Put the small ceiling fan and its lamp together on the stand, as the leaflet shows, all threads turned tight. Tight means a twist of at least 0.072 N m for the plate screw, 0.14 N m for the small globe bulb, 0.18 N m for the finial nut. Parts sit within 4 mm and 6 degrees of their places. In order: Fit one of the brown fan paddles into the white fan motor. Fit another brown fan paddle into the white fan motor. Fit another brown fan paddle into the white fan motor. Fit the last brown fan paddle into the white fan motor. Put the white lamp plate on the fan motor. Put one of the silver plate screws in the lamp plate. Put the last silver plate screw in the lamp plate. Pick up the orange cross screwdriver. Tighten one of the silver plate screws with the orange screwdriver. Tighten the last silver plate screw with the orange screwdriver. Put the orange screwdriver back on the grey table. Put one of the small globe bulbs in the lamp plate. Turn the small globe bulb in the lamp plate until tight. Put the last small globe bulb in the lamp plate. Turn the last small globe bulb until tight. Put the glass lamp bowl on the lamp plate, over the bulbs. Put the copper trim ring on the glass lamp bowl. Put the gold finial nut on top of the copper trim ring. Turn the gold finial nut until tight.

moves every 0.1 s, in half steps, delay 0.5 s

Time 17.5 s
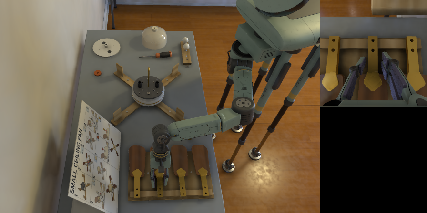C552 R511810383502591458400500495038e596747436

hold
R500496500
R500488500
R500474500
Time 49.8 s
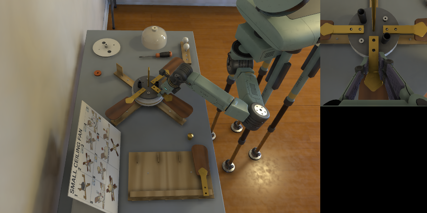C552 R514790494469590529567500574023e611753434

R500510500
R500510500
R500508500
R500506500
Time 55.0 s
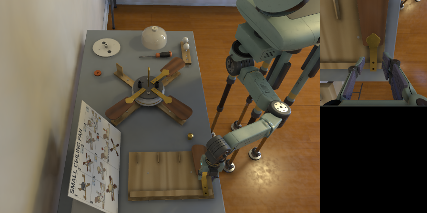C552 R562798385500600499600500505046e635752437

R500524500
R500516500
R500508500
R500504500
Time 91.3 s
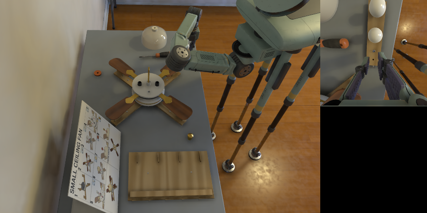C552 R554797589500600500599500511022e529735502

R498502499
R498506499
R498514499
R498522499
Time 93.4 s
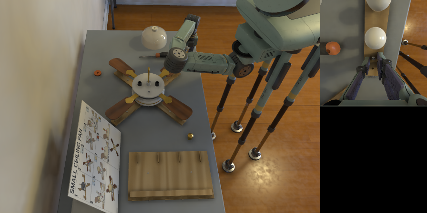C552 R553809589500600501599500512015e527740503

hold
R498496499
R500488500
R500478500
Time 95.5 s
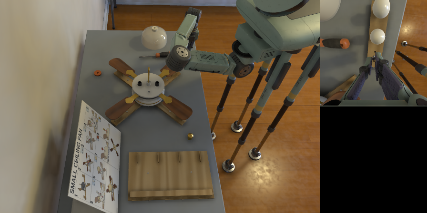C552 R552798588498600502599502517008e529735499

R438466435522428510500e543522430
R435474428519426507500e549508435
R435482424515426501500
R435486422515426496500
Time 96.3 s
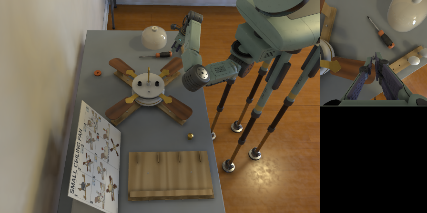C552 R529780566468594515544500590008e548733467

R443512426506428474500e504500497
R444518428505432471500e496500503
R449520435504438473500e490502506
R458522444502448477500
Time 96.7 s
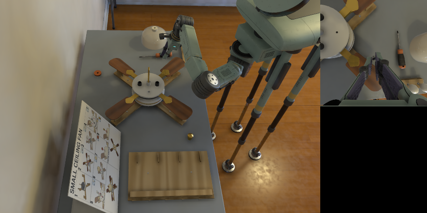C552 R514778548470595507484487598008e559732457

R470518461500462482500
R481512475499476488500
R492504489
hold
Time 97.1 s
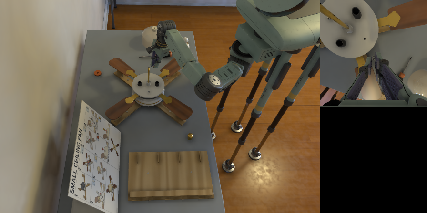C552 R503780534486599502440490580008e559733457

R500500500500500500500
hold
hold
hold
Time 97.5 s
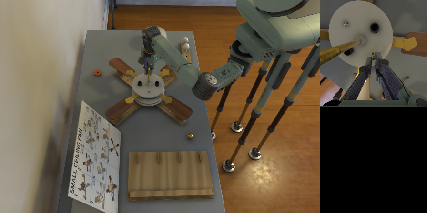C552 R496784524500600500418500558008e557734458

R502504501
R502508501
R500510500
R500510500
R502510501
R502510501
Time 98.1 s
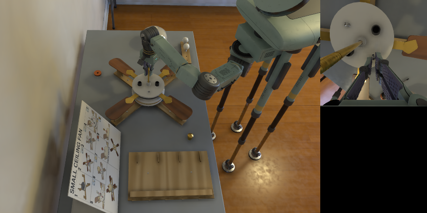C552 R496784524500600500418500558008e557734458

R500510500
R500510500
R500510500
R500508500
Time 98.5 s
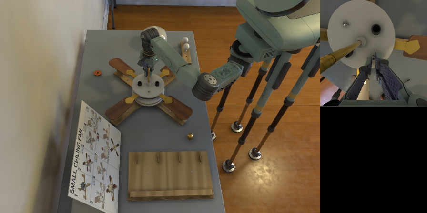C552 R496786524500600500418500558008e557735458

R500506500
R500504500500498500500
R500500500500500500500
hold
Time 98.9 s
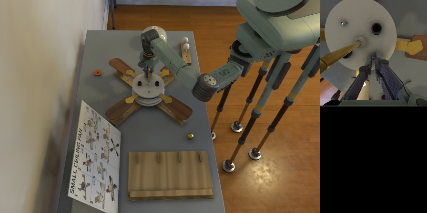C552 R496788524500600500418500558008e557736458

hold
hold
hold
hold
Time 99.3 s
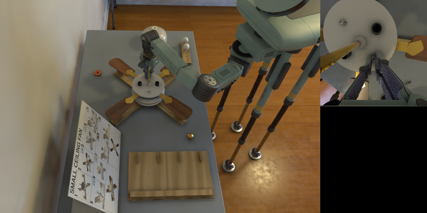C552 R496789524500600500418500557008e556736458

R500500500500500500514
hold
hold
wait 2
R500496500
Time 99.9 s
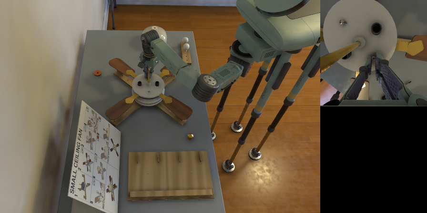C552 R496789524500600500418500558008e557736458

R500490500
R502474501
R501458503499502502500
R503454508498514504500
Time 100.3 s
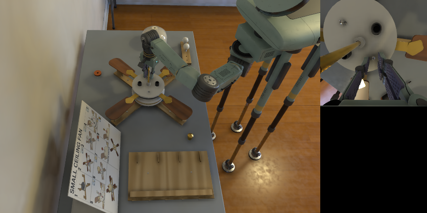C552 R496789524500600500418500558022e557736458

R506458516499528506533
R508472526497544510500
R509486536496558513500
R510500543495566515500
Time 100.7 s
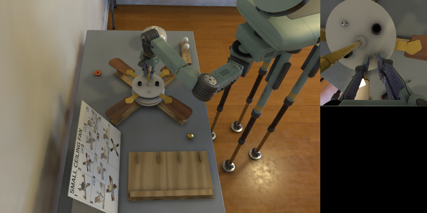C552 R496785524500600500418500558022e557733458

R512506544493570514500
R513508542490572515500
R512508544490574515500e485522504
R513510546489574514500
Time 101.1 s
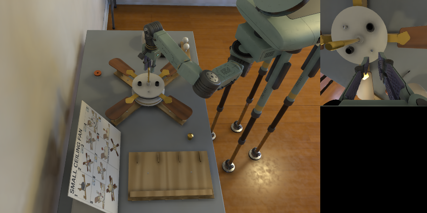C552 R497778528495600500431497572026e557731459

R514510545487572514500
R514510545484572515500
R512510544482570514500
R512512544481570511500
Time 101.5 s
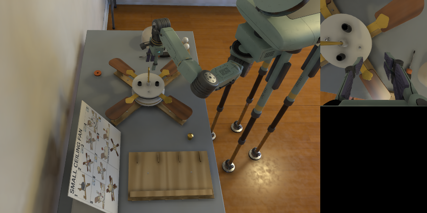C552 R500778537483599500475496597055e555733460

R514512545480572510500
R514514545480570510500
R515516547478572509500
R514516545477570507500
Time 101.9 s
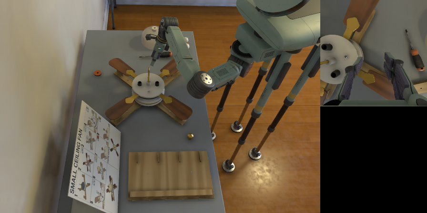C552 R503781547472596502535508593055e550736463

R514516545475570506500e472508531
R514516545475570506500e473506533
R514520545473570505500
R514520545474568503500
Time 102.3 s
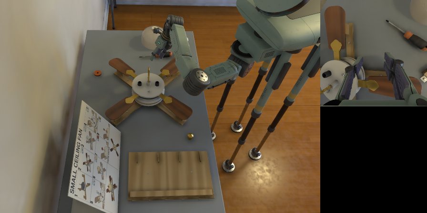C552 R506783556466594503571523566055e547736467

R516520545472570502500
R514520545472568502500
R514522545471570499500
R514524545470570499500
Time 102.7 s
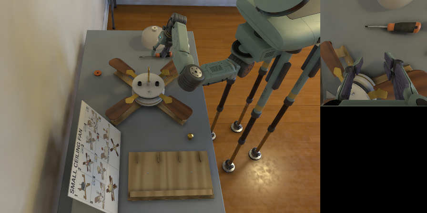C552 R509786566464593505592535517055e541737473

R514524545470570499500
R514522545470568497500
R515524543471568495500
R514522540473564496500e479508552
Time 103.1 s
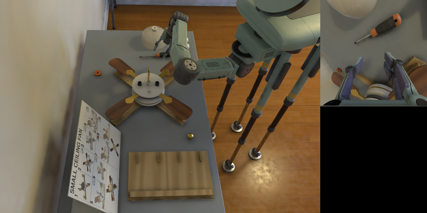C552 R512791576464593504584534457055e535735485

R512520535476556495500
R509516527482542496500
R506510516487528498500
R505504509494514499500
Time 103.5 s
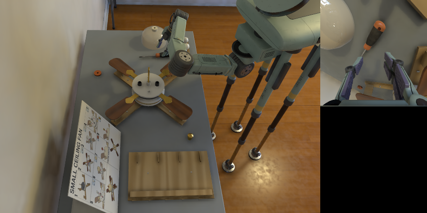C552 R515796584467594500556520420055e531735494

hold
hold
R500504500
R500510500
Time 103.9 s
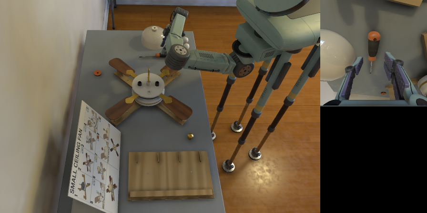C552 R517800592469595497519503402055e528736504

R501518498
R503524499
R503530499
R502534501
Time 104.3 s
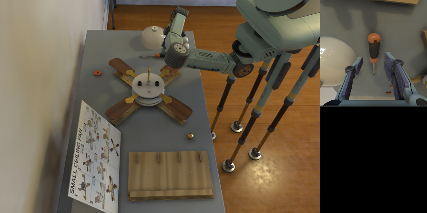C552 R518801593469595496513500401055e527736506

R500530500
R500524500
R500516500
R500510500
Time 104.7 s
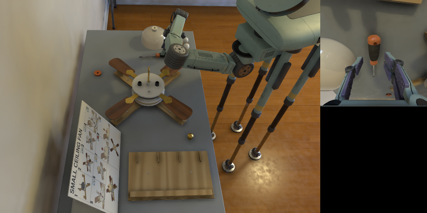C552 R518804593469595496513500401055e527737506

hold
hold
R500500500500500500466
hold
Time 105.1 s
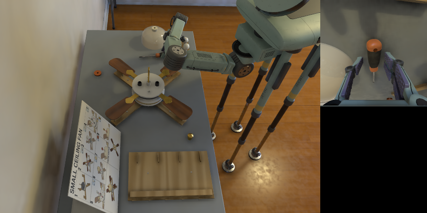C552 R518811593469595496513500401055e526740507

hold
hold
hold
hold
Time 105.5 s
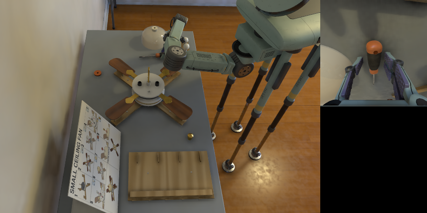C552 R518812593469595496513500401055e526741507

hold
hold
hold
R500496500
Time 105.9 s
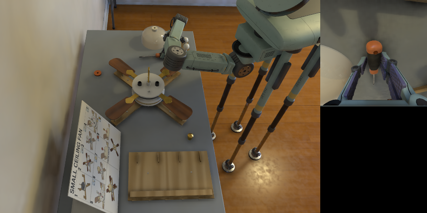C552 R518812593469595496513500401033e526741507

R500490500
R500476500
R500464500
R500456500
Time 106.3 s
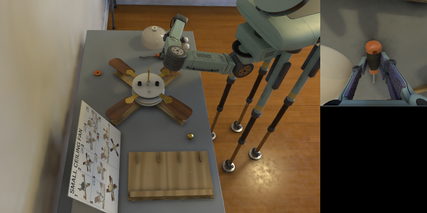C552 R518812593469595496513500401032e526741507

R501456498
R500464500
R500476500
R500488500
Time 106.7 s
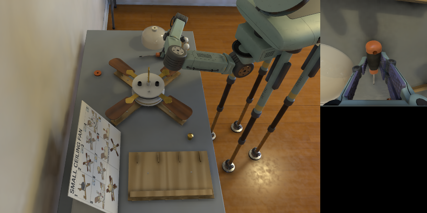C552 R518810593470595496513500401032e526740506

hold
hold
hold
R502492492504498500500
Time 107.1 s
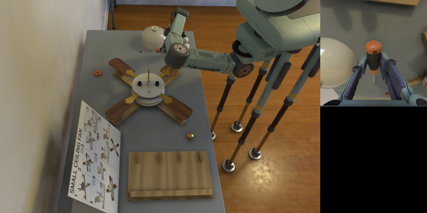C552 R518801593469595496513500401032e527735506

R503480479511494496500
R505462458520488494500
R506448441527482491500e533516394
R508434424536476486500e550532369
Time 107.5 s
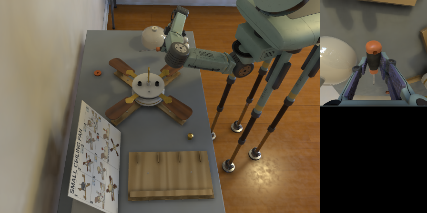C552 R518799593470595496513500401032e528735506

R510424411540472482500
R509418404541470480500
R505418402541470475500
R502422403542470474500
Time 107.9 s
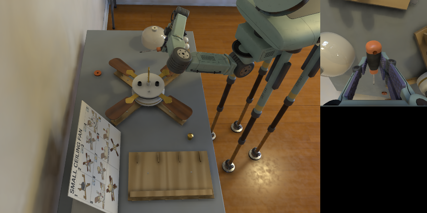C552 R519794587472596504519510402032e530735497

R501422401541470471500
R500422400540470468500
R497424396542470465500
R494430397541472462500
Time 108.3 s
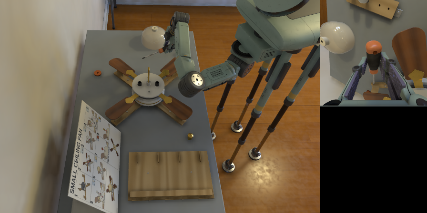C552 R521775565483594531544535417032e548746462

R489436395540474459500
R482442391541476457500
R472452389541478456500
R459468391539482457500
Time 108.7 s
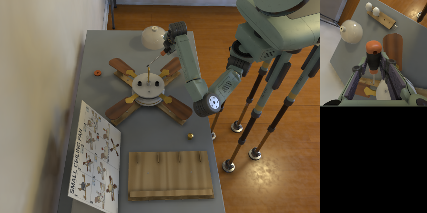C552 R521761547492585552566543439032e561755450

R448480392537484456500
R440494400533488458500
R434504406532492462500
R439516424526494470500
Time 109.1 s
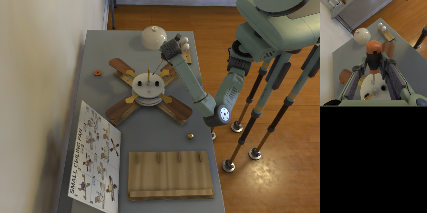C552 R518748524503567575587535466032e573765442

R451524445519496478500
R470526470511498487500
R482524487506500492500
R490520497502500496500
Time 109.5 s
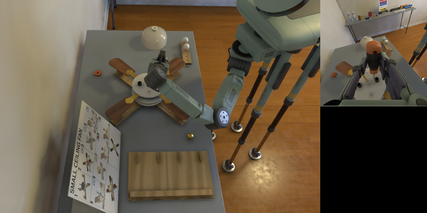C552 R507744502511543590597513482032e574771442

R496512500
R499506502
hold
hold
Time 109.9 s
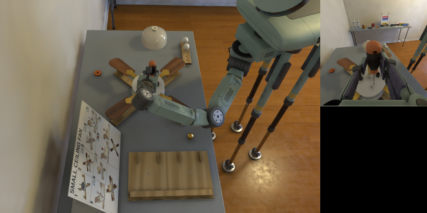C552 R499748491514529595599501485032e569773445

hold
hold
R497500501
R496500500
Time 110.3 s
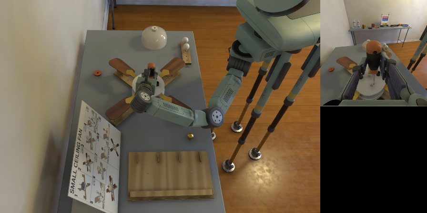C552 R498750491514529595599500485032e568774446

R493502501501500498500
R490502502
R490502502
R490504502
R495506502
R497508501
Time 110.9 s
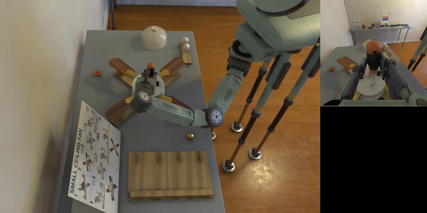C552 R497751491514529595599500485032e568774446

R500510500502500501500
R500510500
R500498500500500500500
R497498501
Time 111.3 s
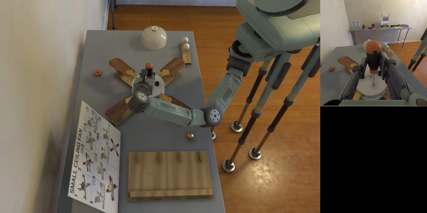C552 R495751492515528595599500485032e566774447

hold
hold
hold
hold
